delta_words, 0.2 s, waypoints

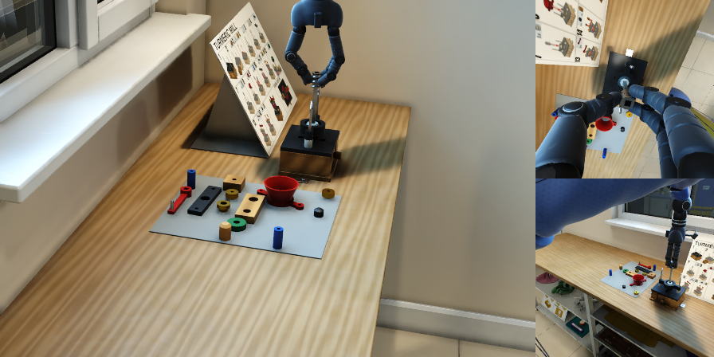R 138 594 1828, 4 100 1, 100 -4 -1, 10, tips 0 -16 176, 15 16 177, -15 16 178. Base. Camera 814, 2 42 91, 100 -6 0

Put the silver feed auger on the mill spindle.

R down 13 close 10t500515493i500488496m500486494 B500500500
